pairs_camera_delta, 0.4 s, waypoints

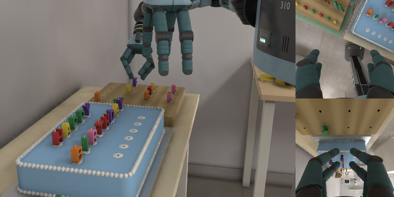R -37 -81 1200, -13 95 -30, 98 7 -19, 23, tips 18 -19 131, 19 20 131, -19 19 131, -19 -19 131. L 29 -68 619, -1 95 31, -20 -31 93, 112, tips 19 66 131, 19 -66 131, -19 -66 131, -19 66 131. Base. Camera 1314, 1 -95 -31

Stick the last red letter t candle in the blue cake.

R: position x=+41 y=+0 z=+135 rotation rx=+0.1 ry=+0.0 rz=-0.2 grip=+1 thumb thumb_x=+0 thumb_y=+0 thumb_z=+0 index index_x=+0 index_y=+0 index_z=+0 middle middle_x=+0 middle_y=-1 middle_z=-1 ring ring_x=+0 ring_y=+0 ring_z=+0 | L: position x=+0 y=+0 z=+0 rotation rx=+0.0 ry=+0.0 rz=+0.1 | base forward=+0 left=+0 turn_left=+0.0
